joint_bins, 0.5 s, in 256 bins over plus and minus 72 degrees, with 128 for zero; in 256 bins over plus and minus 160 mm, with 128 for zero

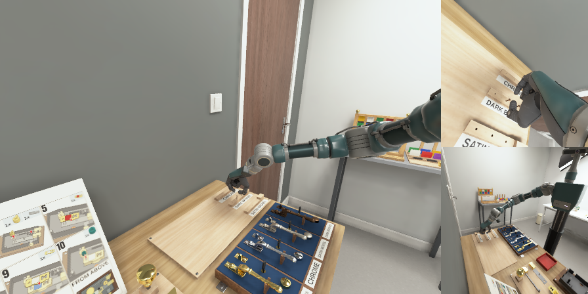R joints 35 56 -49 80 41 -46 35, 595 -390 36, -1 -5 -100, 99 -15 0, 6, tips 18 32 106, 18 62 108, 6 44 74, -10 41 66, -22 39 59. Torso joints 837. Base. Camera 302 313 484, 45 -84 -30, -88 -48 1

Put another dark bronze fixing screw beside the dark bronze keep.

126 125 128 124 126 131 128 18 128 128 128 128 128 128 128 128 128 128 128 128 128 128 128 128 128 128 128
